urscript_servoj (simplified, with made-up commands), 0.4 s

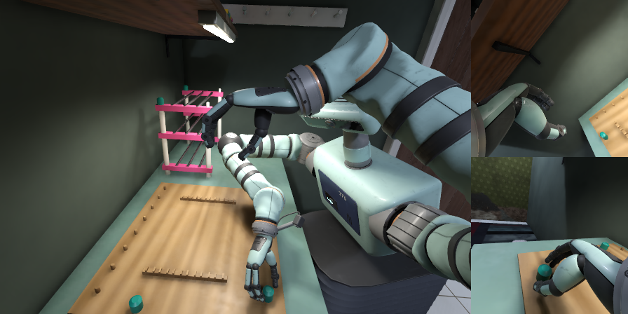R joints 113 33 -83 117 57 -57 125, 438 174 30, -20 51 -84, 86 50 10, 38, tips 12 14 104, 17 65 106, 3 65 105. L joints 149 84 -71 111 114 -97 84, 539 172 386, 42 -7 -91, -89 16 -42, 40, tips 13 -11 105, 17 -64 105, 4 -65 106. Torso joints 73. Base. Camera 592 475 512, -19 -88 -42, -98 19 4
right: servoj([1.9767, 0.5842, -1.4551, 2.0438, 0.9952, -0.9896, 2.1771])
right: rq_move(134)
right: set_thumb([0.012, 0.014, 0.104])
right: set_index([0.017, 0.065, 0.106])
right: set_middle([0.003, 0.065, 0.105])
left: servoj([2.5970, 1.4587, -1.2351, 1.9350, 1.9901, -1.6845, 1.4629])
left: rq_move(127)
left: set_thumb([0.013, -0.011, 0.105])
left: set_index([0.017, -0.064, 0.105])
left: set_middle([0.004, -0.065, 0.106])
set_torso([0.073])
set_base([0.000, 0.000, 0.0000])

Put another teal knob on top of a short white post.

right: servoj([1.9736, 0.5836, -1.4558, 2.0431, 0.9915, -0.9905, 2.1774])
right: rq_move(152)
right: set_thumb([0.013, 0.021, 0.104])
right: set_index([0.018, 0.062, 0.107])
right: set_middle([0.003, 0.062, 0.106])
left: servoj([2.5964, 1.4590, -1.2351, 1.9353, 1.9892, -1.6837, 1.4629])
left: set_thumb([0.013, -0.011, 0.104])
left: set_index([0.018, -0.065, 0.106])
left: set_middle([0.004, -0.065, 0.105])
set_base([0.000, 0.000, -0.0003])
